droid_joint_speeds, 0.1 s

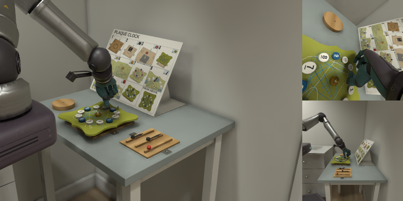R joints -51 61 -50 112 -58 -48 47, 533 134 43, 15 -16 -98, 64 76 -3, 19, tips 17 23 106, 17 71 108, 7 44 74, -10 40 66, -21 40 59. Torso joints 712. Base. Camera -263 -646 507, 75 55 -37, 59 -81 2

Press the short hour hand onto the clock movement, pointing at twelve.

[0.37, -0.05, 0.11, -0.15, -0.39, -0.36, 0.31, 0.80, 0.000, 0.000, 0.000, 0.000, 0.000, 0.000, 0.000, 0.000, 0.000, 0.000, 0.000, 0.000, 0.000, 0.000, 0.000, 0.000, 0.000, 0.000, 0.00]
